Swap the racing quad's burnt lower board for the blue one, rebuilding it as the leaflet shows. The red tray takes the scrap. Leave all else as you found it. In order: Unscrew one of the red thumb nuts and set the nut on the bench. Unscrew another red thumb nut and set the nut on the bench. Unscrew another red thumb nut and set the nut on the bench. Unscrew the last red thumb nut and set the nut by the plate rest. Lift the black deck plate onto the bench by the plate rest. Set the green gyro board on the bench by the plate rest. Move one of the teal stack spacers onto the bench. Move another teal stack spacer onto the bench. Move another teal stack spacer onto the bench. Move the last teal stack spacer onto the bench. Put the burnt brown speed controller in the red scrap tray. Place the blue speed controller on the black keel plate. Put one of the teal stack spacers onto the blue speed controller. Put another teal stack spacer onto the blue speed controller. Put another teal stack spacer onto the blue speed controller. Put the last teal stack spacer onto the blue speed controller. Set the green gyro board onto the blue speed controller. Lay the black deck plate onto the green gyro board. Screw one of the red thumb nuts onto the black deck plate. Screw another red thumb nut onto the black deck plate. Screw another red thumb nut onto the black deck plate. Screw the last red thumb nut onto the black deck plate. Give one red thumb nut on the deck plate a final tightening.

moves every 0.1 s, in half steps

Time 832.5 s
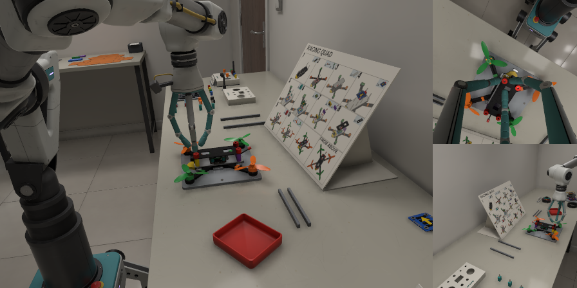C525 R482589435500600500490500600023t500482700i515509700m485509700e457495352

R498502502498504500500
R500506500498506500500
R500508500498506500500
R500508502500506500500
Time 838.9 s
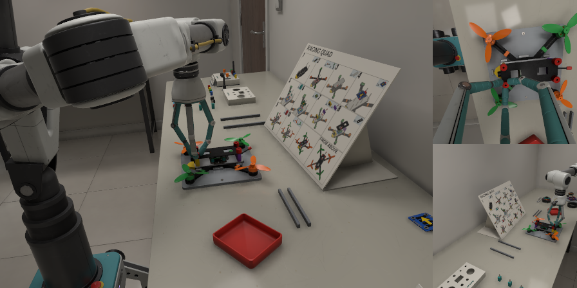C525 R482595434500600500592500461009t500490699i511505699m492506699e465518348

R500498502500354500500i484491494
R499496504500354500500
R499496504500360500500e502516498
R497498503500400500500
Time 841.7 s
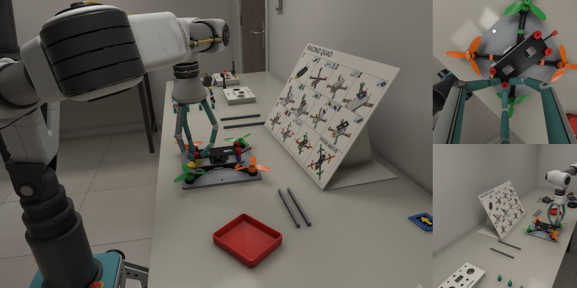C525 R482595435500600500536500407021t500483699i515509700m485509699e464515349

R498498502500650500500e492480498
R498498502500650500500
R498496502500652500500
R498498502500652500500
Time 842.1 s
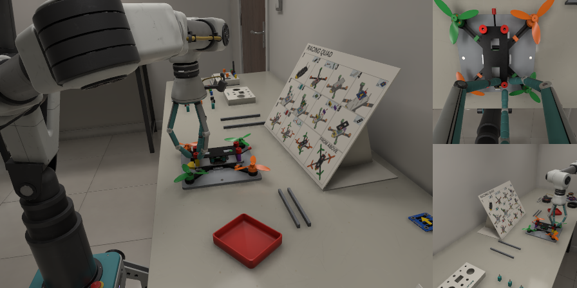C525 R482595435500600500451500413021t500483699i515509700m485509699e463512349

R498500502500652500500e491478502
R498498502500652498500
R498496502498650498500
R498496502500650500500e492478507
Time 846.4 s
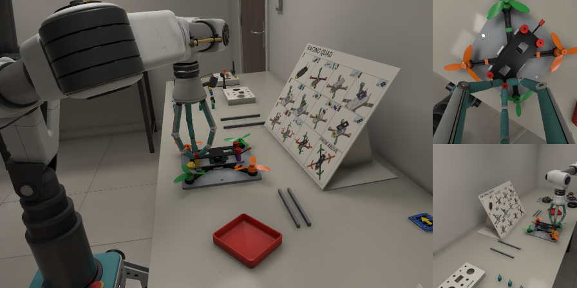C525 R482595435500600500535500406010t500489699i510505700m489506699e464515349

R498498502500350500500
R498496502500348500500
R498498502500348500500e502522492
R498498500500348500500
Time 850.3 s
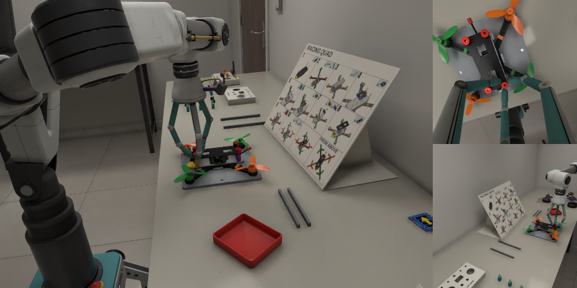C525 R482595434500600500424500435021t500483699i515508700m485508700e463511349

R500498502500650500500
R497496503500650500500
R497498503500650500500e492476507
R498498502500652500500
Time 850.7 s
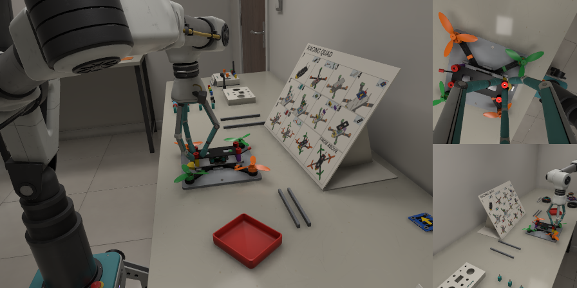C525 R482595435500600500401500517021t500483699i515508700m485508700e462507350

R498498502498652500500
R498496502500652500500e490472508
R498498502500650500500
R498498502500650498500
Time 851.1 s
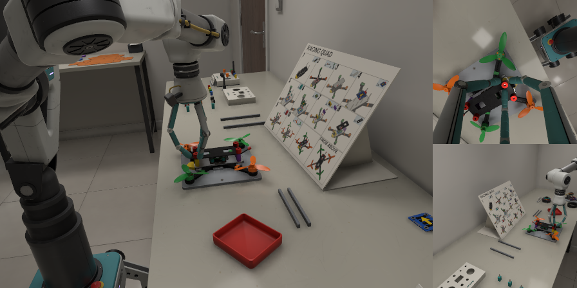C525 R482595435500600500451500587021t500483699i515508700m485508700e460501351

R498498502500624500500
R500498502500578500500
hold
hold
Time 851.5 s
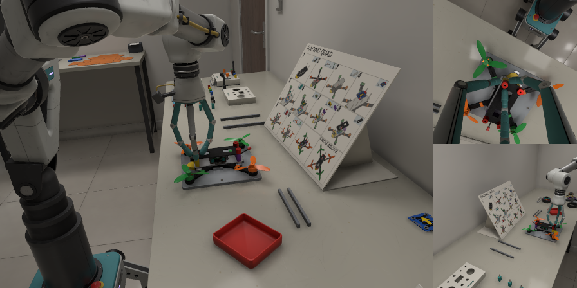C525 R482595435500600500494500600021t500483699i515508700m485508700e459499352

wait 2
Rt500502500i496499499m503499500
Rt500504500i494498499m505498500
Rt500504500m504498500
Rt500504500i496498500m504497500
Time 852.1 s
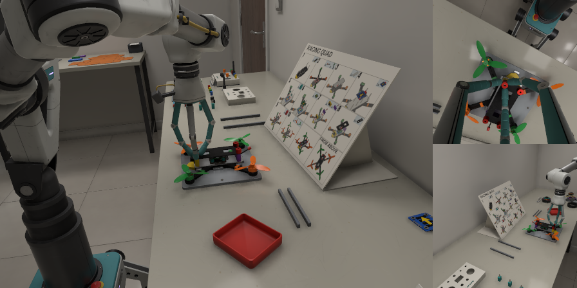C525 R482595435500600500494500600013t500487699i511506699m489507700e459499352

Rt500505500i501500500m505497500
Rt500502499i497498499m503498498
Rt500506498i492495497m508495496
hold
R498498502498492500500t500505498
R498498502498452500500
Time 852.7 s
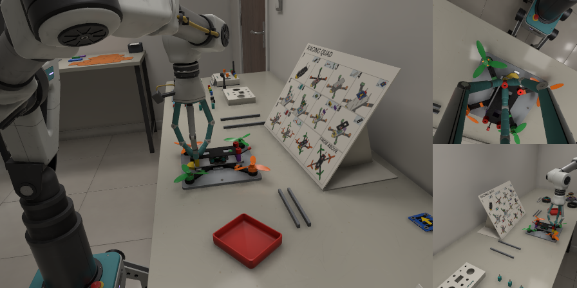C525 R482595435500600500493500600010t500488699i510506699m490506699e459499352

R498498502500404500500t500505498e504520491
R498496502500368500500i493495497m508495497
R498496500500354500500t500506498
R498496502500350500500t500507498i492494497m510495497e507532485
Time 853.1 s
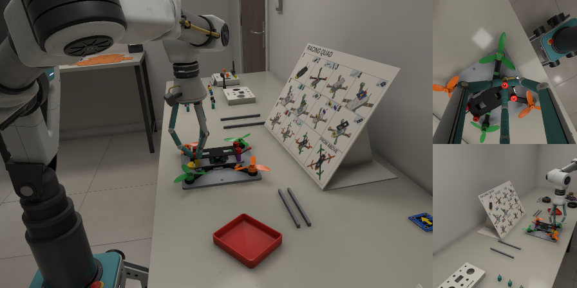C525 R482595435500600500434500575010t500488699i509506699m490506699e460502351

R498498502500348500500i491493496m511495496
R498498502500348500500
R498498502500348500500i491492496e506528491
R500496502500350500500t500508497
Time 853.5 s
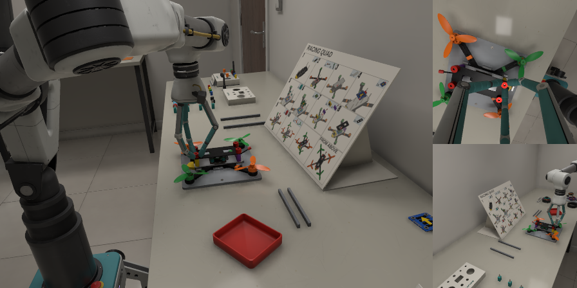C525 R482595435499600500400499496010t500488699i509506699m491506699e462508350

R500496502500350500500
R500498502500350500500e508524493
R498496502500348500500
R497496503500348500500
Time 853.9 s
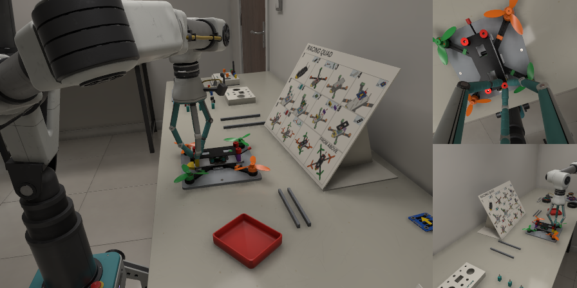C525 R482595434499600500440499420010t500489699i509506699m491506699e463511349

R498496502500348500500e504524493
R498498502500348500500
R498496502500348500500e502520492
R498496502500350500500
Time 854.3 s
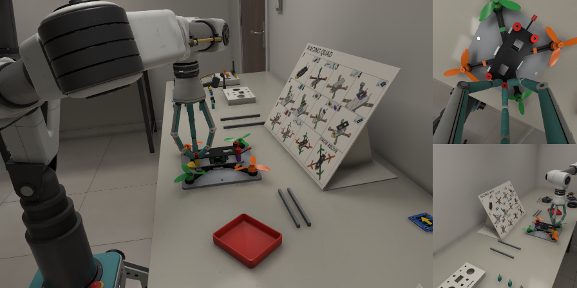C525 R482595435500600500524500403010t500488699i509506699m491506699e464515349

R498498502500350500500e501518494
R497498503500350500500
R498496502500348500500
R498496502500348500500e503524497
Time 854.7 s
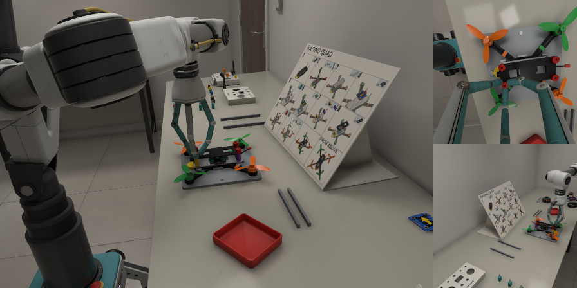C525 R482595435500600500591500458010t500489699i509506699m491506699e465518348

R498498502500348500500
R498496502500348500500e501516496
R498498502498358500500m510493496
R498496502498398500500
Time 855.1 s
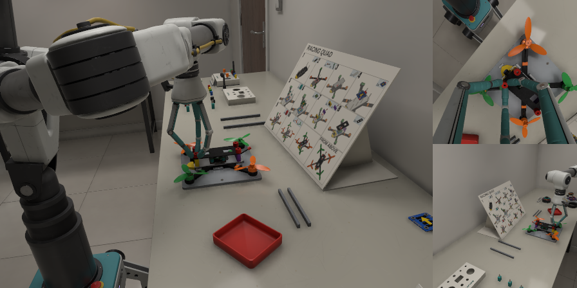C525 R482595435500600500590500543010t500488699i509506699m491506699e465521348

hold
hold
R498498502500496500500
hold
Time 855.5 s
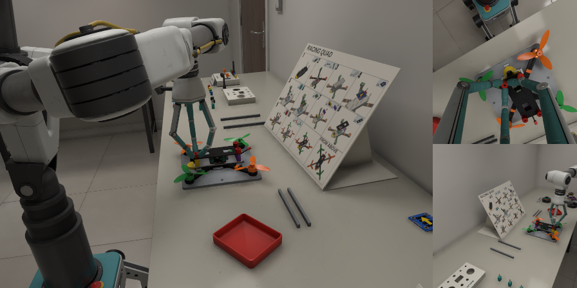C525 R482595435500600500578500563010t500488699i509506699m491506699e465522348

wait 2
Rt500504499i495496498m505497498
Rt500501500i500500501m500500501
Rt500499500i501500500m499500500
Rt500498500i501501500m499501500
Rt500498499i502501499m498501499
Rt500497500i502501500
Rt500499500i502501500m498501500
Rt500499500i502501500m497501500
R498496502500526500500t500499500i502501500
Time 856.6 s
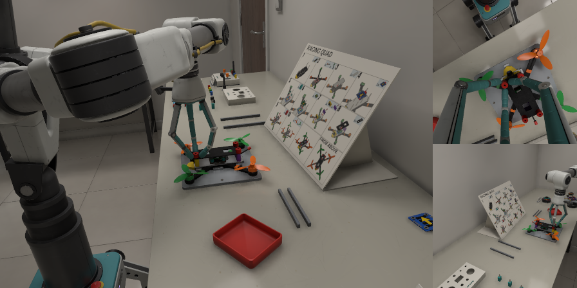C525 R482595435500600500578500563018t500485699i513508699m487508699e465522348

R498496502500574500500t500499501e496490499
R498498502500618500500t500499501i501500500
R498498502500640500500
R498498502500648500500e495488497
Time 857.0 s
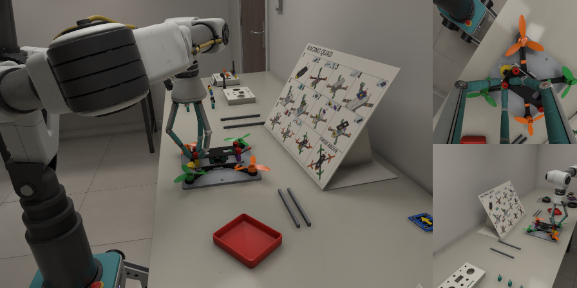C525 R482595435500600500599500513021t500483700i514509699m485508699e465520348

R498498502500650500500
R498498502500652498500e492478498
R497496503500652498500
R498498502500652498500
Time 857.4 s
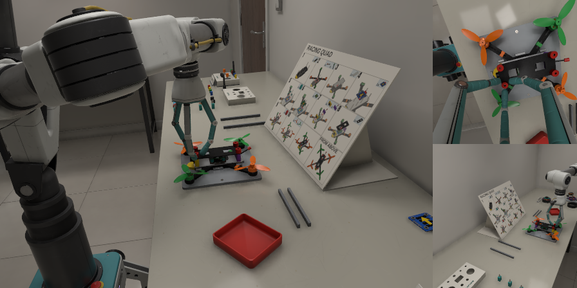C525 R482595435500600500573500431021t500483700i514509699m485508699e464517348

R498498502500650500500e494484499
R498498502500650500500
R500496502500650500500
R498496502500652500500e492480498
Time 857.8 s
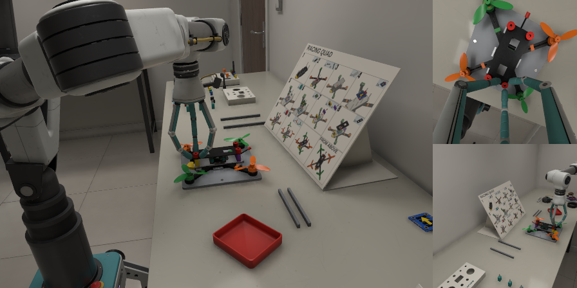C525 R482595435500600500493500400021t500483700i514509699m485508699e464514349

R498498502500652498500
R498498502500652498500
R498498502500650500500
R500498502500650500500e493478505
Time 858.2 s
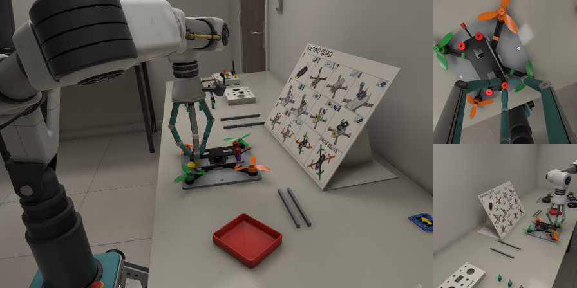C525 R482595435500600500418500443021t500483700i514509699m485508699e462510349

R498498502500652500500
R497498503498652500500
R497498503500652500500e491474504
R500498502500650500500
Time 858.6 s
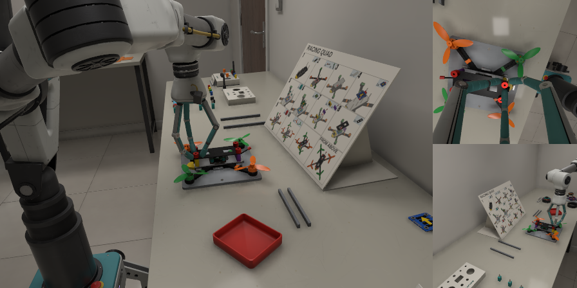C525 R482595435500600500404500528021t500483700i514509699m485508699e461506350

R498496502500650498500
R496496501500650498500
R498498502500652500500e490474506
R498498502500626500500
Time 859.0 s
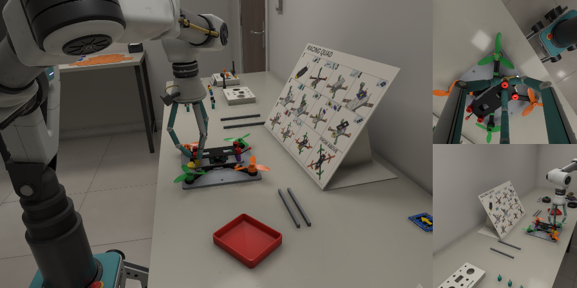C525 R482595435500600500461500592021t500483700i514509699m485508699e460501351

R498498502500578500500
hold
hold
hold
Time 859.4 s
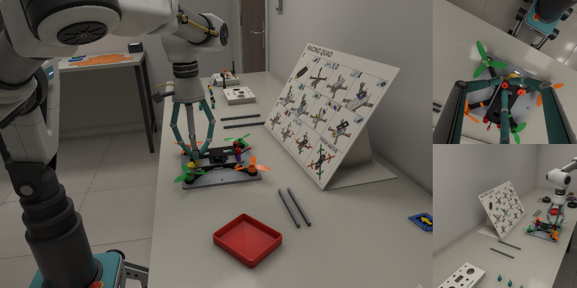C525 R482595435500600500494500600021t500483700i514509699m485508699e459498352

hold
Rt500505500i496498500m504498500
hold
Rt500505500i496498500m504498500
Rt500505500i496497500m504498500
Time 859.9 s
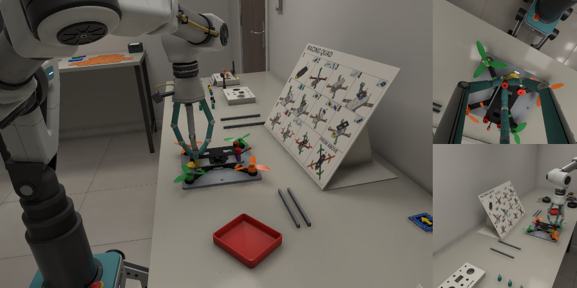C525 R482595435500600500494500600012t500488700i511507700m489506700e459498352

Rt500501500i496497500m504498500
Rt500503499i497498499m503498499
Rt500508496i492495496m508495496
Rt500511496i489494495m511494495
R500498502500474500500
R500498502500426500500t500509497
R500498502500384500500m511493496
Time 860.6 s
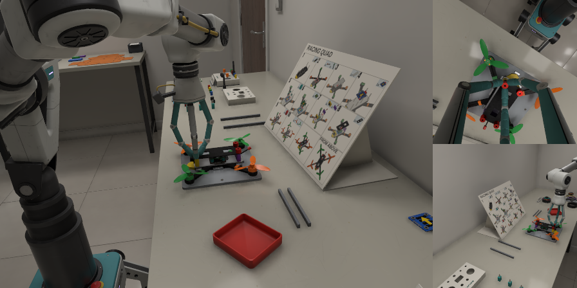C525 R482595435500600500480500598010t500489699i510506699m490506699e459500352

R500498502500360500500e508530492
R497496503500352500500
R497496503498348500500
R497498503500348500500e508528493
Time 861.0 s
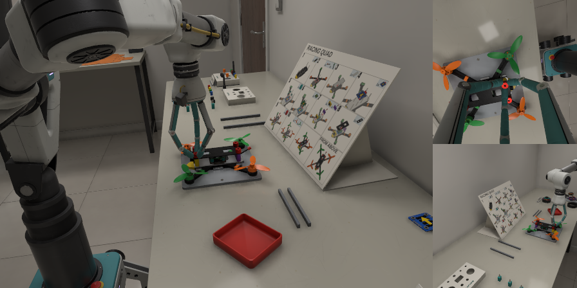C525 R482595435500600500413500550010t500489699i509506699m489506699e461505350

R498498502498348500500
R498498502500350500500
R498498502500350500500
R498498502500350500500e506528489
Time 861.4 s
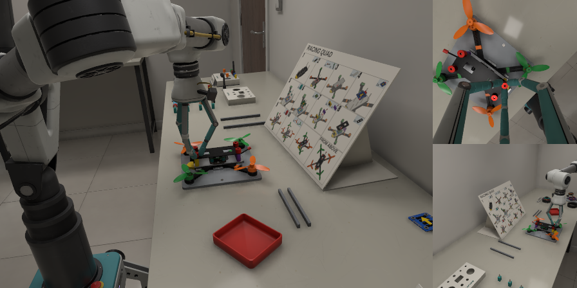C525 R482595435500600500407500464010t500489699i509506699m489505699e462509350

R498496502500348500500
R498498502500348500500m512495495e504524493
R498498502500348500500
R496498499500348500500e503524495
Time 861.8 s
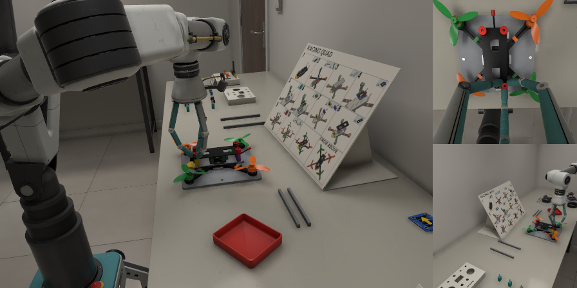C525 R482595435500600500469500405010t500489699i509506699m489505699e463513349

R496496501500348500500
R498496502500350500500e502520492
R498498502500350500500
R498498500498350500500e503518497
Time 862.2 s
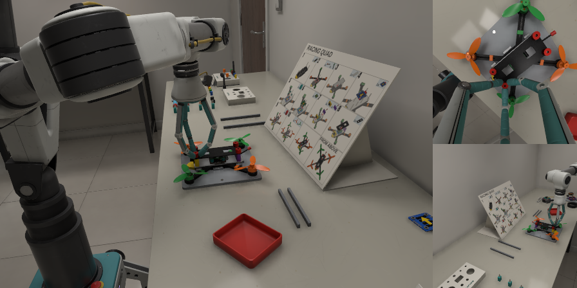C525 R482595435500600500555500416010t500490699i510506699m490506699e464516348

R498496500498348500500
R498492502500348500500
R498492502500348500500e501520494
R500492502500350500500e501514496
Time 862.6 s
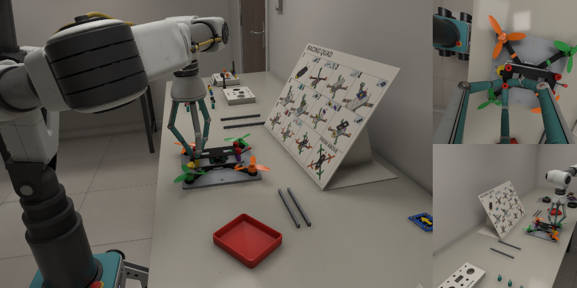C525 R482594435500600500599500490010t500490699i510506699m490506699e465520348

R498492502500350500500e499512494
R500492502500376500500
R498496502500422500500t500508498i489495496m511493496
hold
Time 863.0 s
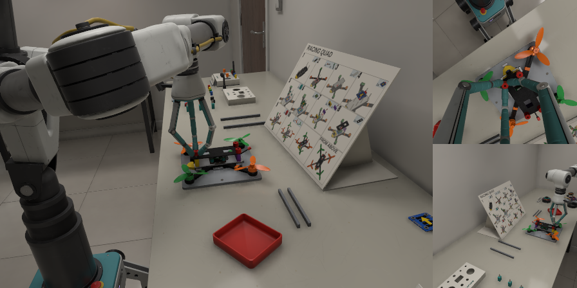C525 R482593435500600500580500560010t500490699i510506699m490506699e465521348

R498498502498490500500
hold
hold
R498482498
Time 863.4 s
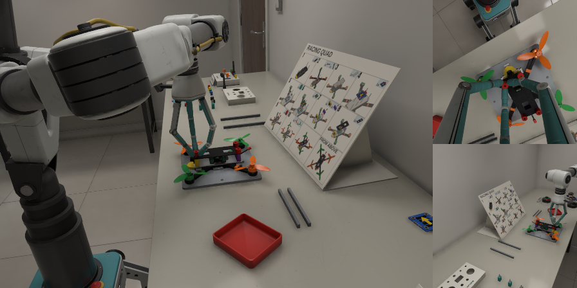C525 R482594434500600500577500563010t500490699i509506699m489506699e465521348

R500470492500506500500
R500464471500534500500
R502472451500566500500
R502484433500600500500e455496445
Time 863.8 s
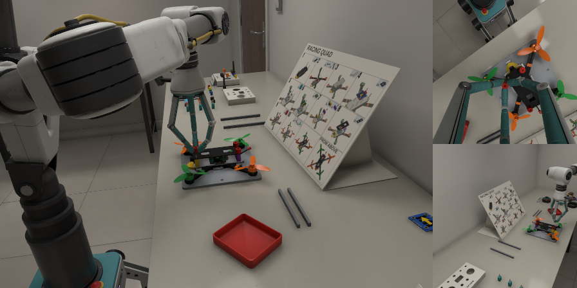C525 R483589430500600500587500550010t500490699i509506699m489506699e462520344

R504496425500622500500e448502437
R504502425500634500500e446502439
R504508425500636500500e445508441
R504508425498638500500e445510443
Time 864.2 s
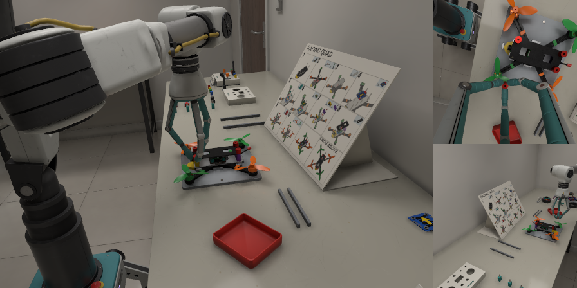C525 R484589417499600500598501478010t500490699i509506699m489506699e454520334

R504508423498638500500e444516445
R504508423498638500500e444520447
R504508423498638500500e445520451
R504514427498638500500e445522453
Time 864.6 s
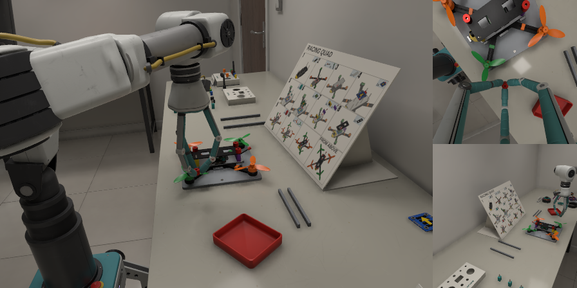C525 R485591404499600500551500414010t500490699i509506699m489506699e444522326

R503520431498638500500e444522455
R502536445498638498500e456524466
R501552459498634498500e467524474
R500560480500616500500e483522486
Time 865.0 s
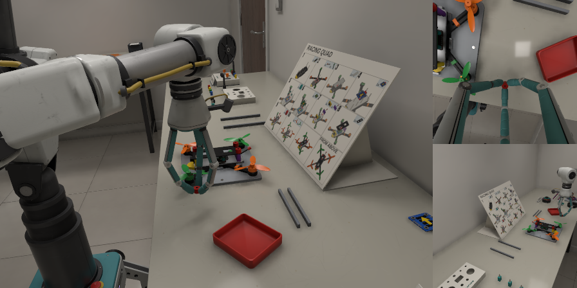C525 R486597393499600500472500404010t500490699i509506699m489506699e437526320

R500558492500590500500
R498546500500554500500
R498532502
hold
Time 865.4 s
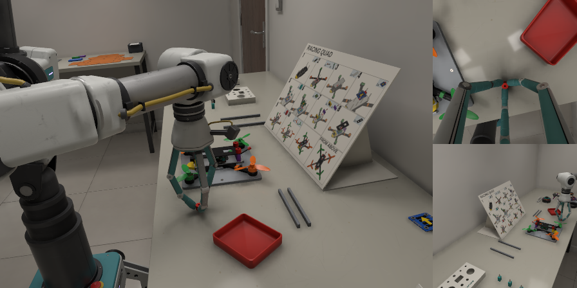C525 R486606392499600500437499423010t500490699i509506699m489506699e436528319

R497504503
hold
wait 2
Rt500505498i492496497m509495496
Rt500502499i497499499m503498499
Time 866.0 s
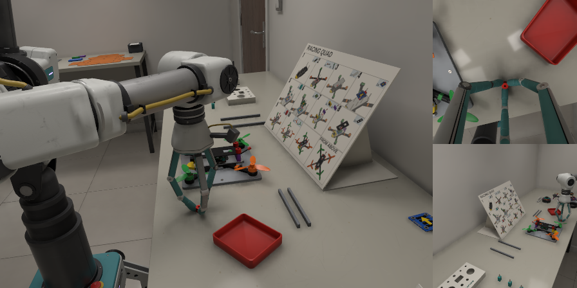C525 R486607392499600500436499423010t500490699i509506699m489506699e436529319

Rt500499500i501500500m499500500
Rt500499500i501501500m499501500
Rt500498500i502501500m499501500
Rt500498500i502501500m498501500
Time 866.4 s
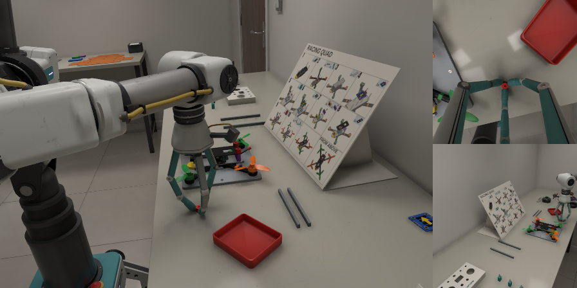C525 R486607392499600500436499423014t500488699i511508699m487507699e436529319

Rt500494500i504502500m496502500
Rt500495500m497502500
Ri503501500
hold
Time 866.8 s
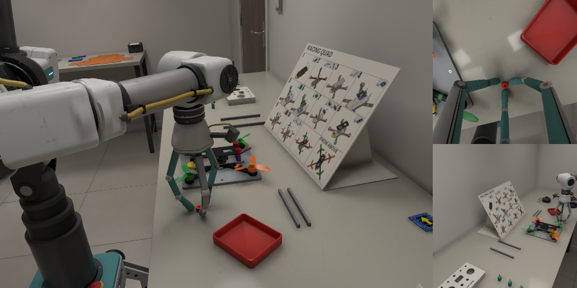C525 R486607392499600500436499423024t500482699i515509699m484509700e436529319

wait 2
R498472502500512500500
R499446504500528500500
R506422520498560498500
R514418540498590500500e531462525
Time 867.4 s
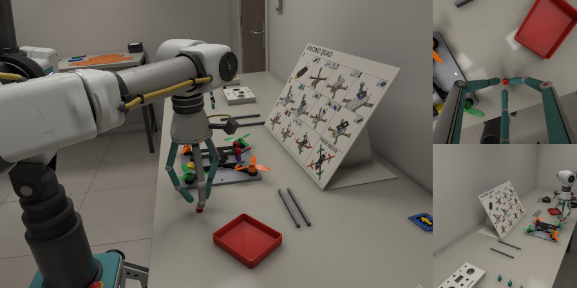C525 R486600393499600500426500433024t500482699i516509699m484509700e437527319

R527434571498614500500e559450550
R537458594500624500500e574452565
R542474609500626500500e581454577
R543484614500626500500
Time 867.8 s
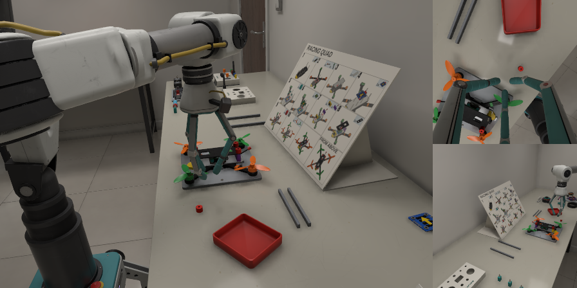C525 R492591406499600500400499496024t500482699i516509699m484509700e448518330

R545486614500628500500
R544488616500628498500
R543488614500628498500e565468596
R543488614500628498500
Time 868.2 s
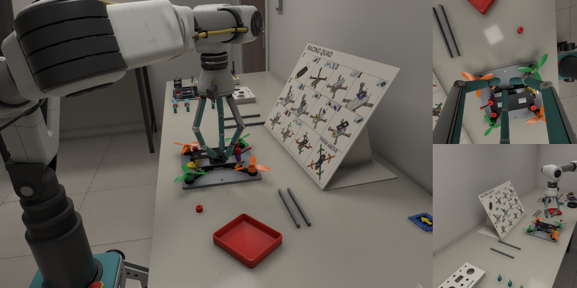C525 R500589426499600499424500565024t500482699i516509699m484509700e461512347

R541488611500624498500
R541492605500616498500
R532504587500590498500e536484579
R523512562500562498500e524492558
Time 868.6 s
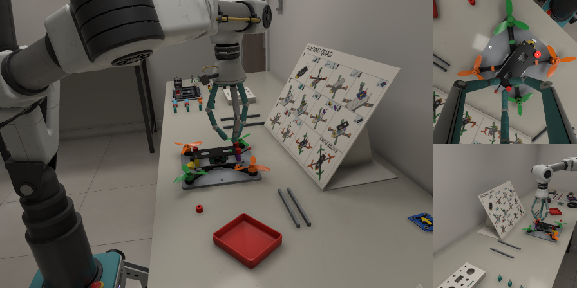C525 R507588444499600499482501598024t500482699i516509699m484509700e470507364

R511512535500534498500
R505504515
hold
hold
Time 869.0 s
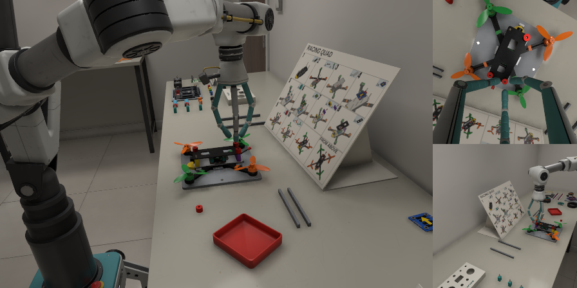C525 R509590448500600499497501600024t500482699i516509699m484509700e471506368

hold
R498510502502512500500
R496522501502524500500
R496528499502524500500
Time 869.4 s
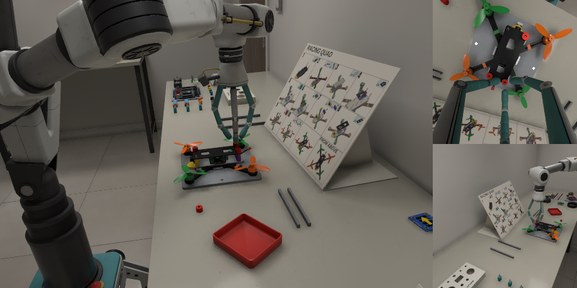C525 R509592448500600500502500600024t500482699i516509699m484509700e471507368

R498526502
R498516502
hold
hold
